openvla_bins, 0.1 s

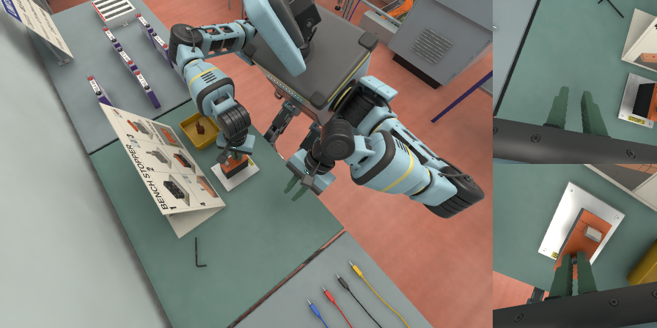R -31 -26 798, 1 43 90, -97 -20 10, 8. L 129 82 643, -33 65 68, -67 -67 31, 20. Base. Camera 810, -1 -42 -91

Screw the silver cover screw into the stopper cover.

128 128 128 129 147 168 1 128 128 128 128 128 128 45 128 128 128
